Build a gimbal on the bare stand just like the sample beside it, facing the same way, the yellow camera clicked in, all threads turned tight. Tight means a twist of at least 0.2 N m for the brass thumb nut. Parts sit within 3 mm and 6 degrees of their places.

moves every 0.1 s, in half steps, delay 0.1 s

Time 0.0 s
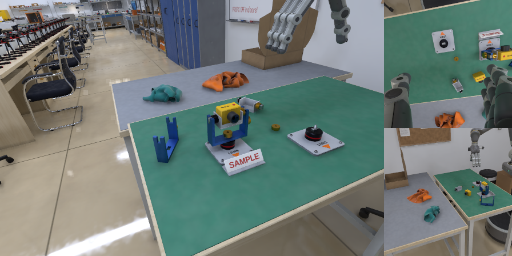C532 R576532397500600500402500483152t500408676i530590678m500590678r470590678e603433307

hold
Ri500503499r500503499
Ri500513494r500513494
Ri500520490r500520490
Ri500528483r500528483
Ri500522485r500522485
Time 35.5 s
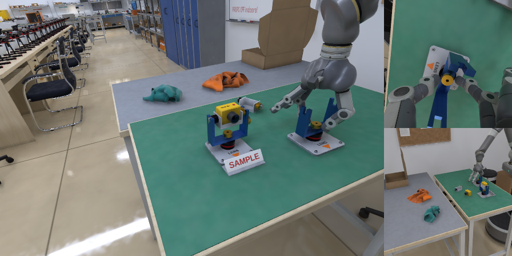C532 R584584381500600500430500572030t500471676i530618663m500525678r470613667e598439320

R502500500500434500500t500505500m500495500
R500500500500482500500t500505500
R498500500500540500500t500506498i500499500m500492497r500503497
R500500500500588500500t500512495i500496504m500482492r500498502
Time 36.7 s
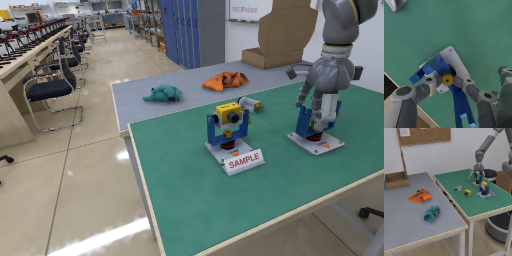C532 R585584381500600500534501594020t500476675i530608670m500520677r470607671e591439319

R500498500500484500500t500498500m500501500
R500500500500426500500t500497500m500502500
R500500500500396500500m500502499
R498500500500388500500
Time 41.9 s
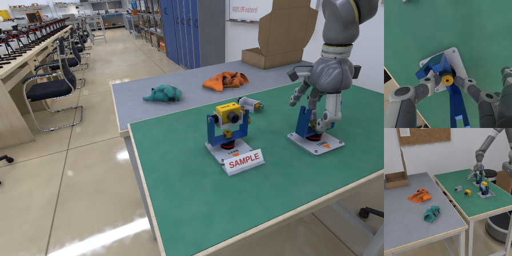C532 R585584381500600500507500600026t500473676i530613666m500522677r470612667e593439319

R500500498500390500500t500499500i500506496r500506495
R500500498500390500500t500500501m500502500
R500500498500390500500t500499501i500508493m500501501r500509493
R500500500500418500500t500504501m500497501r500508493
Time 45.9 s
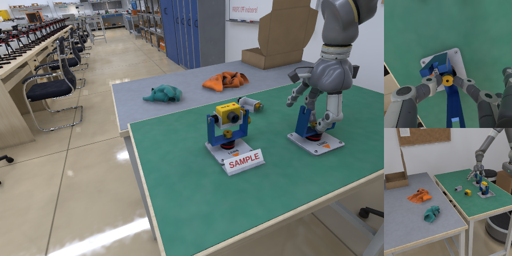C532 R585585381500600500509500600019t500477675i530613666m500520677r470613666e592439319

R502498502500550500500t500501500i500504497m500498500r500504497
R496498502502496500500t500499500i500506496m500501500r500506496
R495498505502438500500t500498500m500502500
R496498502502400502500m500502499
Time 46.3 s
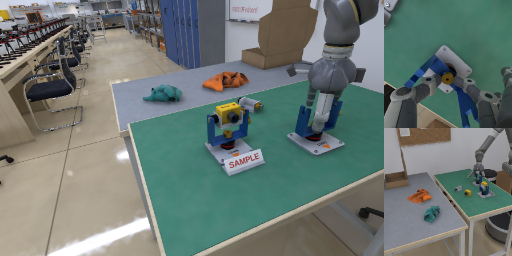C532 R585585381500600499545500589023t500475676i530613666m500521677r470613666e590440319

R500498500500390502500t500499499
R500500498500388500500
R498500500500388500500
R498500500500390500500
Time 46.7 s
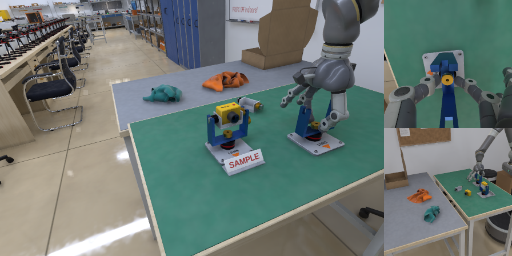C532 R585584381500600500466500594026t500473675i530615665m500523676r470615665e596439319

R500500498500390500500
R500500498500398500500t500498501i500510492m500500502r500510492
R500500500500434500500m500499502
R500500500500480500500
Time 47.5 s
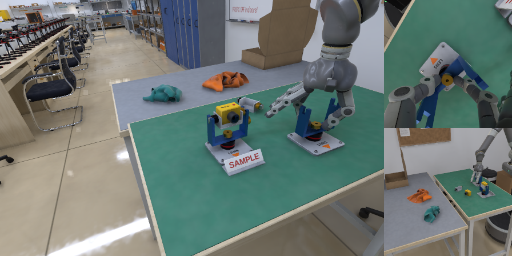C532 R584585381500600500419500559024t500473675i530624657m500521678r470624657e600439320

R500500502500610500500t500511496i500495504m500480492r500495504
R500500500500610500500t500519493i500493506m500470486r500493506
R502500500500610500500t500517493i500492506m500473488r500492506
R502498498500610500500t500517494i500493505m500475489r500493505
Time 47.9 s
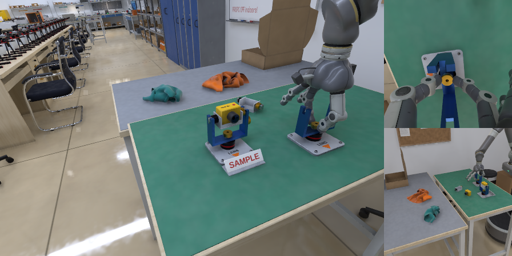C532 R585585382500600500492500600020t500475675i530621660m500519677r470621660e593439319

R500498498500584500500t500508498i500499501m500488496r500499501
R500498500500540500500t500499500i500505496m500500501r500505496
R496498502500484500500t500498500i500505496m500501500r500505496
R494498503500428500500t500498499m500503499
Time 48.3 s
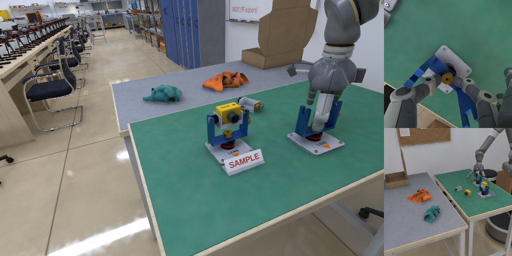C532 R586585381500600500550500587022t500474676i530617663m500519677r470617663e590440318

R496498500500396500500t500498499m500502499
R498500500502388502500
R498500500500388502500t500501500
R500500500500390500500t500501500i500501499m500502500r500501499
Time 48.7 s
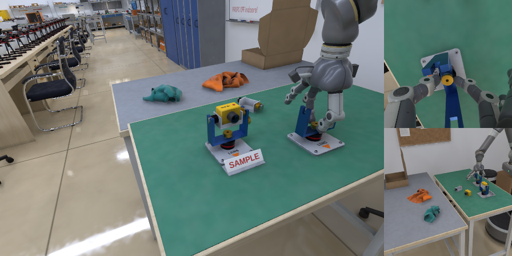C532 R584584382500600500483500599027t500472675i530620660m500522677r470620660e594439319

R500500500500390500500t500500501i500503498m500503501r500503498
R500500498500390500500m500503501
R500500498500404500500t500498501i500503498m500497501r500503498
R500500500500442500500t500504499i500500501m500493498r500500501
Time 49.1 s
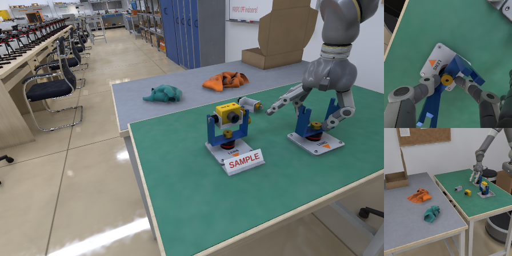C532 R584584381500600500414500552029t500472676i530623658m500525678r470623658e600439320

R500500500500492500500t500514496i500494505m500480493r500494505
R500502500500552500500t500524491i500493506m500468485r500493506
R502502500500596500500t500527489i500491507m500464481r500491507
R502500500500610500500t500524490i500494504m500465482r500494504
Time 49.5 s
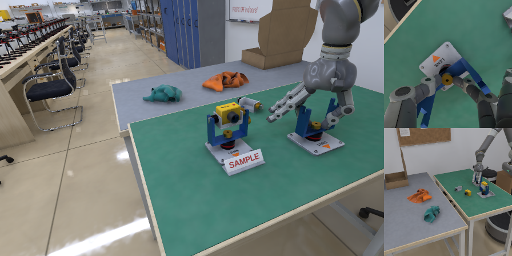C532 R584585381500600500410500545021t500475675i530617664m500519677r470617664e600439321

R500500500500612500500t500523491i500496503m500466484r500496503
R500500502500612500500t500521492i500499501m500468485r500499501
R502500500500610500500t500520492i500501499m500470486r500501499
R502500500500610500500t500519493m500471487
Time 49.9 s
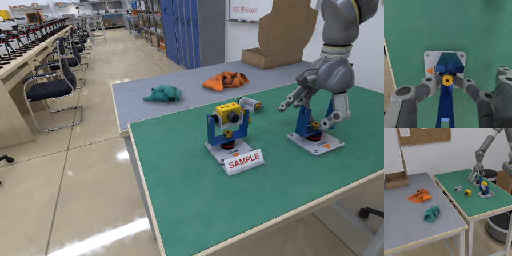C532 R585585382500600500475500597020t500476675i530608670m500519677r470608670e595439320

R502500500500608500500t500516494m500476490e469502494
R500500500500576500500t500507498m500489497
R500498500500530500500t500499500i500500501m500501500r500500501
R500498500500470500500t500498500m500501500
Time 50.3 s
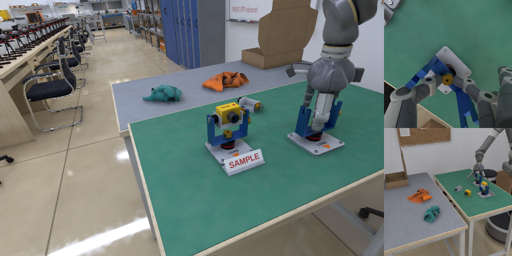C532 R585585381500600500547500588021t500476675i530609670m500520677r470609670e589440318

R500500500500418500500t500498500m500502500
R498500500500394500500
R498500500500388500500
R500500500500390500500i500501499m500500499r500501499
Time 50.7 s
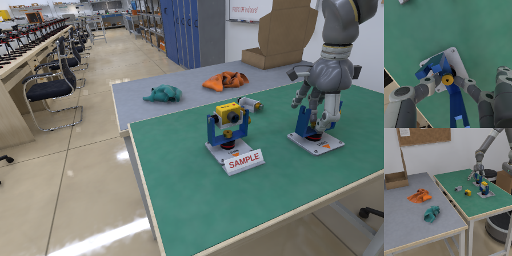C532 R585584381500600500500500600026t500473675i530607671m500523677r470608671e593439319

R500500500500390500500
R500500500500390502500
R500500498500390500500
R500498498500412500500
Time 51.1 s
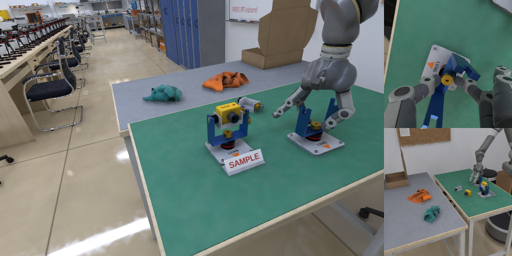C532 R584584381500600500425500566026t500473675i530604673m500522677r470604673e599439320

R498500500500456500500
R500500500i500511493m500502501r500511493
R500500500t500499500i500510493m500503501r500510493
Ri500508494
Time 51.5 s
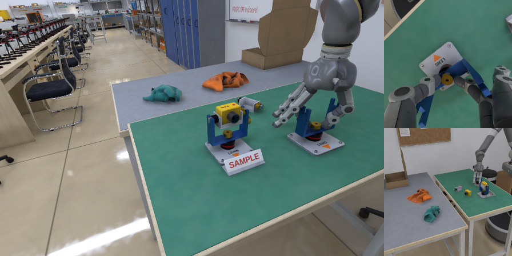C532 R584584381500600500405500530026t500473675i530605672m500523677r470605672e601439321

R500500500498498500500t500504501i500516487m500497501r500516487
R500500500498494500500m500497501r500515488
R500500500500516500500t500504500m500496500
R500502502502562500500t500504498i500506494m500494497r500505496
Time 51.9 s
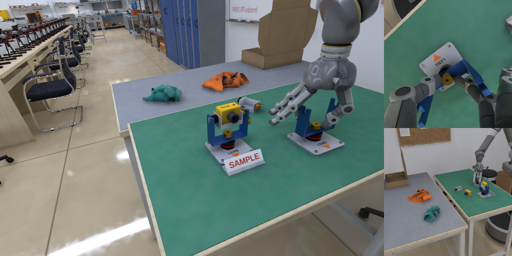C532 R584584381500600499404500528025t500474676i530617664m500523678r470619662e601439321

R500504502500598500500t500507497i500499500m500489496r500497503
R500502500500610500500t500508497i500494504m500489496r500491507
R500500500500612500500t500513495i500494504m500483493r500491507
R500500500500612500500t500517493i500496503m500477490r500492506
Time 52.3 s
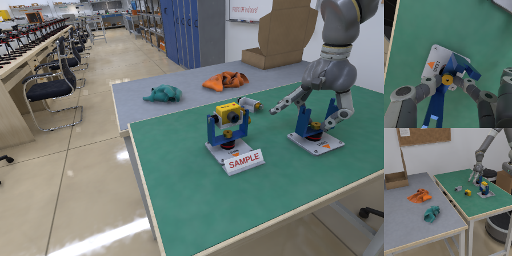C532 R585585382500600500432500573021t500475675i530617664m500520677r470622660e597439320

R500500500500610500500i500499501r500497502
R500500500500610500500t500519493i500501500m500474489r500499501
R500500500500604500500t500515495m500479492e469504492
R500498502500566500500t500505499i500499500m500493498
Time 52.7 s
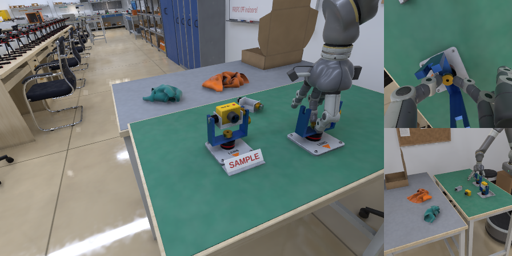C532 R585585381500600500522500598020t500476675i530608670m500520677r470607671e592439319

R498498502500518500500t500499500i500499501m500501500
R495498505502462500500t500498500i500500501m500502500
R494498503502412502500t500498499
R498498500500392502500
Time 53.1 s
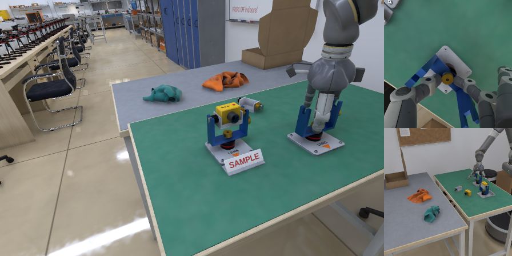C532 R585585381500600500537500593024t500474676i530608670m500522677r470609670e590440318

R502500500500388500500i500499501
R500500500500388500500i500501500
R498500498500390500500i500505497m500502500r500505497
R500500500500390500500
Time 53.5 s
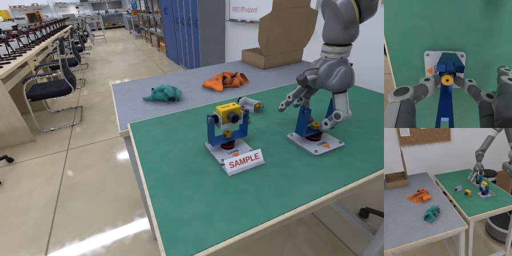C532 R584584381500600500454500589026t500473675i530608670m500522677r470609670e596439320

R500500500500390500500t500498501i500509493m500502501r500508494
R500500500500418500500t500503501i500515488m500497501r500514489
R500500498500460500500t500503501m500497501
R500500498500516500500t500504500i500511491
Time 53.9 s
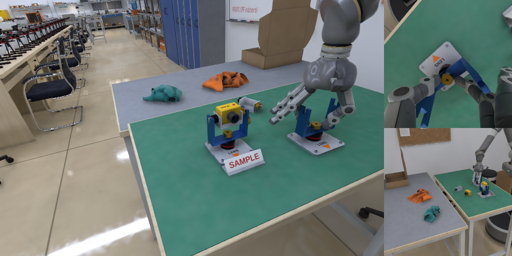C532 R584584381500600500407500537028t500472675i530612668m500524677r470614666e601439321

R500502500500570500500t500502499i500504496m500496498r500504496
R500502502500600500500t500509497i500499501m500485494r500499500
R500502502500610500500t500515494i500494505m500476490r500495504
R500502500500612500500t500518493i500492506m500473488r500493505
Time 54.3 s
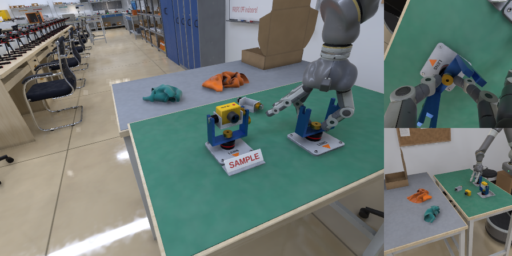C532 R584585381500600500419500559023t500474676i530622659m500521678r470622660e598439320

R502500500500610500500i500491507m500475489r500494504
R502500500500610500500t500518493i500492506r500496503
R502500500500610500500i500492505m500475490r500499500
R502500500500602500500t500513496i500496503m500482494r500501499
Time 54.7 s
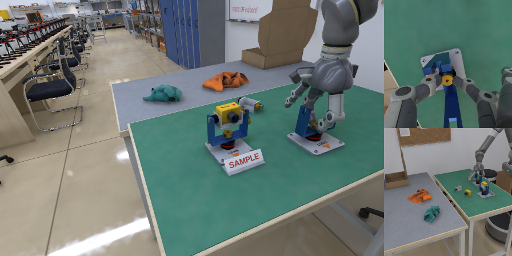C532 R585585382500600500502500600020t500476675i530612667m500519677r470607671e593439319

R500498500500564500500t500504499i500502498m500494498
R498498500500516500500t500499500i500506496m500501500
R494498503500458500500t500498500m500502500
R494498503502414500500t500498500i500505496m500502500
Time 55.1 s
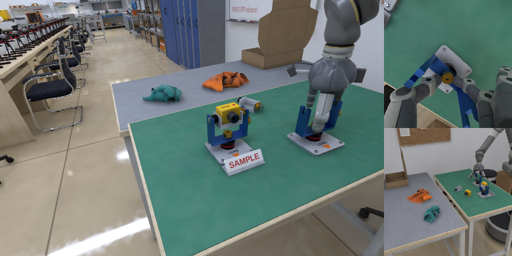C532 R586585381500600499548500588022t500475675i530609669m500520677r470603673e590440318

R498498502500396502500m500500499
R500500500500394500500
R500500500500394500500t500500499i500503497
R498500498500406500500t500504500i500515488m500498501r500521484e515498504
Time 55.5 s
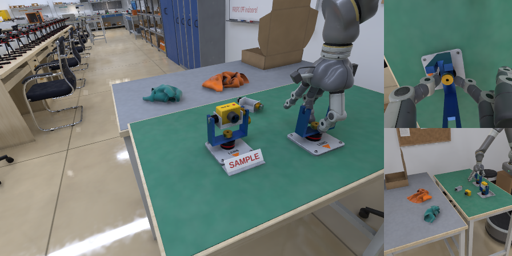C532 R585584382500600500477500597026t500473676i530609669m500522677r470603673e595439319

R500500500500444500500
R500502500t500500501
R500504502500502500500t500504498i500506495m500492497
R500502502500510500500t500515494i500499500m500477490r500501499
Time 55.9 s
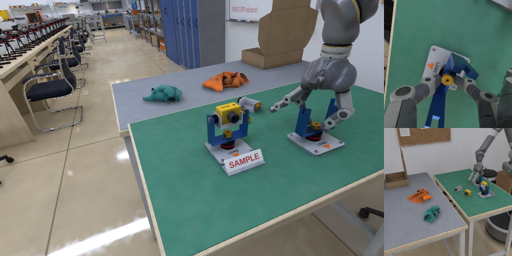C532 R584584381500600500436500577024t500474676i530621660m500522678r470619662e597439320

R500500500500526500500t500525490i500494504m500465482r500496503
R500500500500542500500t500525489i500492506m500464481r500493505
R500500500500548500500t500526489i500492506m500463481r500494505
R502500500500548500500i500492505r500496502
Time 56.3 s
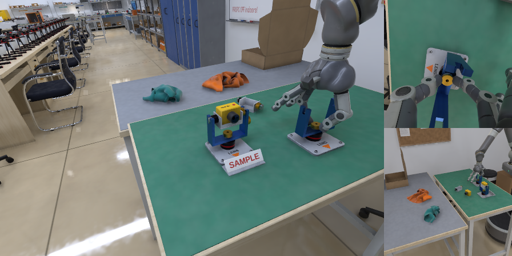C532 R584585381500600500452500588019t500476675i530617663m500519677r470613666e596439320

R500500500500548500500i500492505r500499501
R500500500500544500500i500492505r500498501
R500500500500528500500i500492505r500494504
Ri500492505r500496503
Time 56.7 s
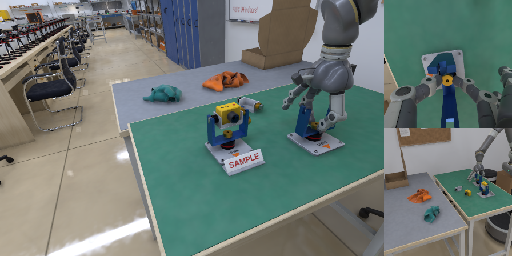C532 R585585382500600500485500599019t500476675i530607669m500519676r470609669e594439320

Ri500491504r500496502
Ri500492504r500499500
Rt500518493i500497501m500473488r500501499
R500498500t500505498i500503499m500492497
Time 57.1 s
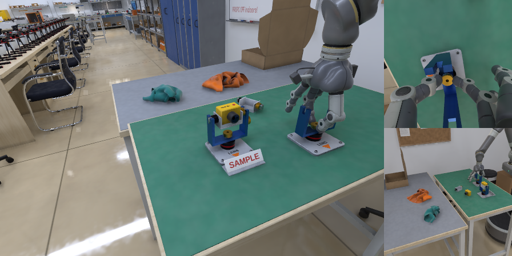C532 R585585382500600500488500599019t500476675i530597675m500519676r470603673e594439320

Rt500499500i500505498m500501500r500501500
R500498500t500498500m500502500
Rt500497500i500502499m500502500
R500498500t500497500m500502500
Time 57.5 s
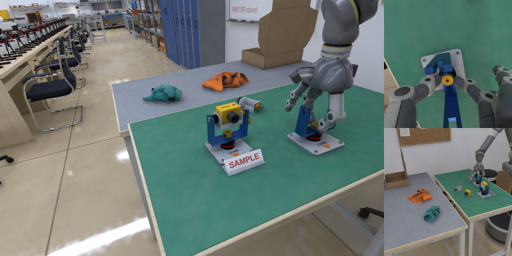C532 R585585382500600500489500599024t500474675i530601674m500522677r470606672e594439319

hold
Rt500499500i500503498m500503500r500502498
Ri500513492m500504500r500508494
R500496502t500495501i500516490m500507501r500514490
R498486504500498500500t500487501i500517488m500515501r500513490
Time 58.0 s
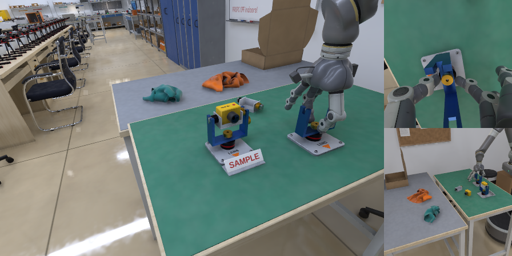C532 R585584382500600500490500599031t500471675i530608669m500526677r470609669e594439319

R492474515500494500500t500479501i500512491m500521501r500511491
R476464539500488500500t500474500m500526500
R459462563500480500500t500471500i500504497m500527500r500505496
R447472583500472500500t500472499m500528499r500505496
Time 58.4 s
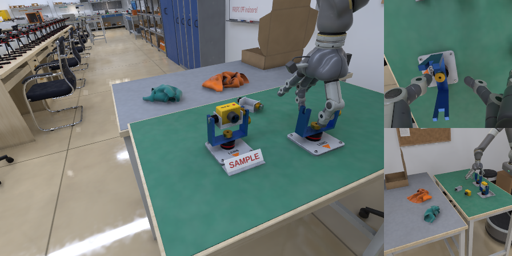C532 R582579386500600500485500599068t500454676i530623658m500546679r470618663e594439318

R443482593500470500500t500478500m500523500r500505496
R441492598500468500500t500484499i500501499r500504496
R439498598500468500500t500489500
R439504598500468502500
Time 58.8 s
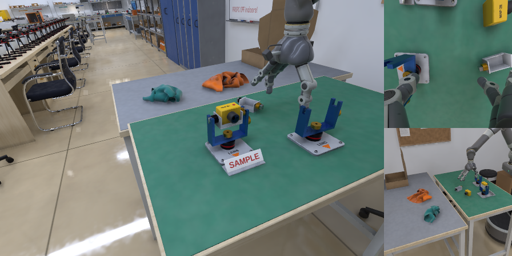C532 R569574408500600499460501592129t500424676i530623658m500576679r470623658e589446329

R441508596502468502500t500496500i500502498
R446514589502470502500t500499500
R451518580502474502500
R459522565502480502500t500501500
